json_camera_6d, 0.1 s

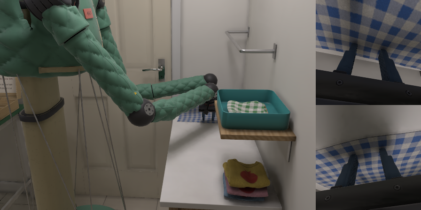R 286 75 1754, 7 71 70, -99 -1 11, 41. L 315 6 1942, 6 70 71, -99 -2 11, 40. Base. Camera 1477, -2 -94 -34
{"right": {"position": [0.286, 0.075, 1.754], "rotation": [-0.086, 0.704, -0.705, -0.994, -0.013, 0.109], "gripper": 0.041}, "left": {"position": [0.315, 0.006, 1.942], "rotation": [-0.090, 0.709, -0.699, -0.994, -0.020, 0.107], "gripper": 0.040}, "base": [0.000, 0.000, 0.000]}

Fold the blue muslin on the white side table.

{"right": {"position": [0.286, 0.079, 1.755], "rotation": [-0.086, 0.705, -0.704, -0.994, -0.012, 0.109], "gripper": 0.041}, "left": {"position": [0.316, 0.009, 1.943], "rotation": [-0.089, 0.709, -0.699, -0.994, -0.019, 0.108], "gripper": 0.040}, "base": [0.000, 0.000, 0.000]}
